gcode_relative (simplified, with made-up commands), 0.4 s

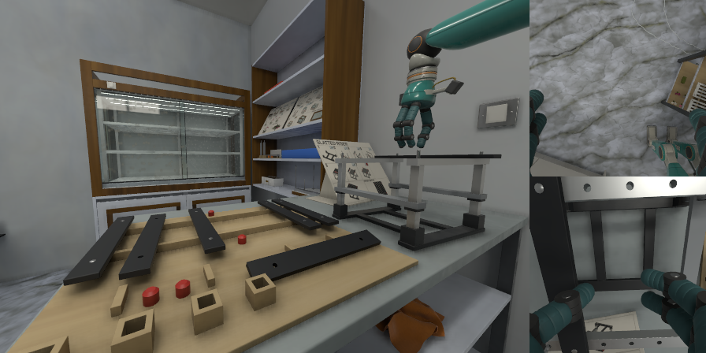R 232 -703 228, 3 -1 -100, 41 91 0, 42, tips 0 -30 145, 12 29 146, -12 29 147. L 510 464 355, 26 0 -97, -1 -100 0, 126, tips 0 75 145, 12 -74 147, -12 -74 147. Base. Head -46 6. Camera 169 -66 185, 69 -71 -10, -72 -70 0

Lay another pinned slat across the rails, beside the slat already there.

T1 G91 G1 X53.9 Y75.5 Z-10.7 A0.0 B0.3 C0.7 S42.0
